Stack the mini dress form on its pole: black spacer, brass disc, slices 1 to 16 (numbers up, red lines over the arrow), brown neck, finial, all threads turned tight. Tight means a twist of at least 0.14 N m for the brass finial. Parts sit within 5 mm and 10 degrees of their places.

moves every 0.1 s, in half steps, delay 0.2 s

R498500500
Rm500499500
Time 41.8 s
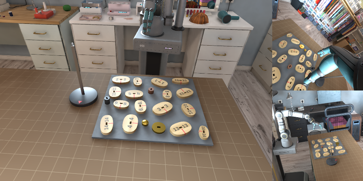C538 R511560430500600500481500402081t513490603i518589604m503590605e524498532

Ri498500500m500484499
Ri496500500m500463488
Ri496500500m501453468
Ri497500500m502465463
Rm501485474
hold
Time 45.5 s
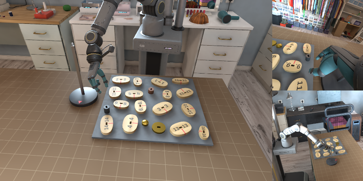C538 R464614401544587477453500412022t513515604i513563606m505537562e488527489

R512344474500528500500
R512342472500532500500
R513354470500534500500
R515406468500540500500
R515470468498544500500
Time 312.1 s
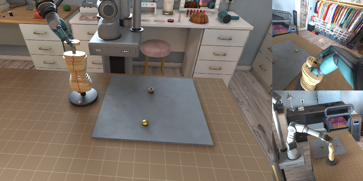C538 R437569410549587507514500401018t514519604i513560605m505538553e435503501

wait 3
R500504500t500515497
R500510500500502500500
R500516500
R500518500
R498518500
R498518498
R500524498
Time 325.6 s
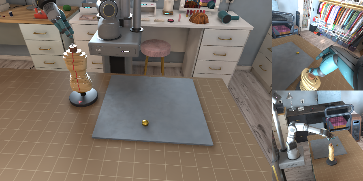C538 R441560407547588509518500402022t513515604i513563605m505537556e437503500

R600596443495504522500
R600602443495506522500
R599604445495506522500
R599604445495506522500
R599604445495504522500
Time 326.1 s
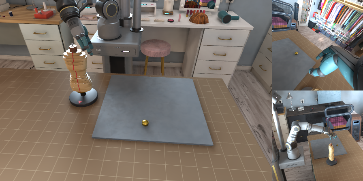C538 R462575395534594506515501401024t513514604i513564605m505536562e440505490

R600606443495504522500
R600606443495504522500
R600606443495504522500
R599606445495504522500
R599606445495506522500
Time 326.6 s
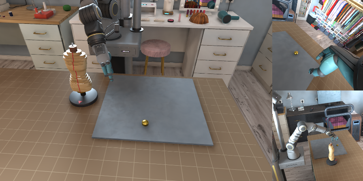C538 R478592386523597504512501401024t513514604i513564605m505536562e447511478

R598606445495506522500
R598604445495506522500
R595602447495504522500
R583588454496504520500
R567572463497502516500
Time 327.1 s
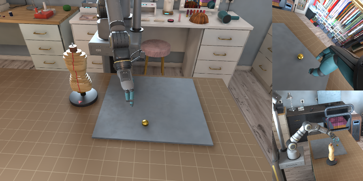C538 R498614374509600502508501400024t513514604i513564605m505536562e474528463

R542546476498502512500
R521526488
hold
R500504498
hold
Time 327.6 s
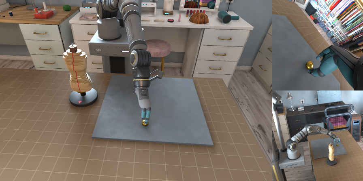C538 R509625368500600501507501400024t513514604i513564605m505536562e484540460

hold
hold
R498510502t500501500
R498522502t500505500i500496500
R498532502t500501500i500499500
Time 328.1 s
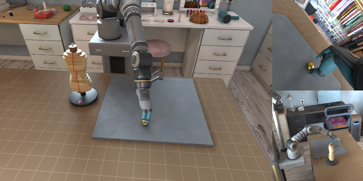C538 R509626368500600500507500400024t513514604i513564605m505536562e484541460

R500534500
R500526500
hold
hold
hold
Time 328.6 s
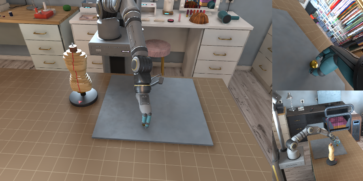C538 R509631368500600500507500400022t512515604i513563605m505536562e485544459

hold
hold
hold
hold
R496498499
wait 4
R500500502t500505500i500495500
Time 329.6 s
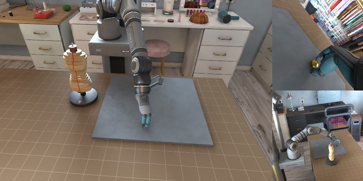C538 R509632368500600500507500400022t512515604i513563605m505536562e485544459

R500502502t500511500i500489500
Rt500503500i500498500
Rt501508498i501493498m500500498
Rt501513496i502488496m500500497
R498496500t501515496i502485496
R498480500m500500497
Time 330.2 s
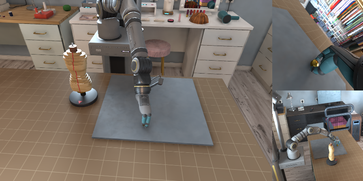C538 R509632368500600500507500400011t513523604i513557605m506536560e485544459

R493458503500496500500
R475430513500486500500t502515496m500500497
R452408525504474499500
R431394535508462500500
R419384542514452503500t502514496m500500498
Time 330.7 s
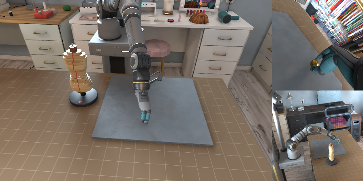C538 R507626369500600500510500400011t512523604i513556605m506536557e484541459

R415378545517446506500
R412376547521444508500
R412376549523444509500m500501498
R412376549521444508500
R412378551515444507500
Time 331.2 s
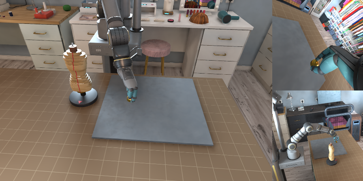C538 R492605377495600509539510408011t513523604i513556605m506537554e462524463

R410378550509446504500
R409378552504446501500
R407378552499446496500
R407380554494444491500
R405384553491444486500
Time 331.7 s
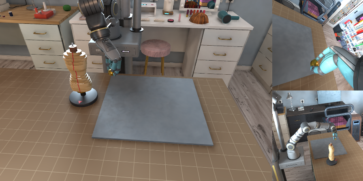C538 R476583387487598513567518428011t513523604i513556605m506537553e448515471

R398400556490444481500
R391420561490446479500
R382452565492446480500
R377478568494448482500
R389496562497452487500
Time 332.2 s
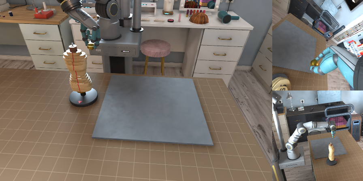C538 R455563398495600502591506458011t513523604i513556605m506537553e436510483

R405504551498462491500
R437504536501474496500
hold
hold
hold
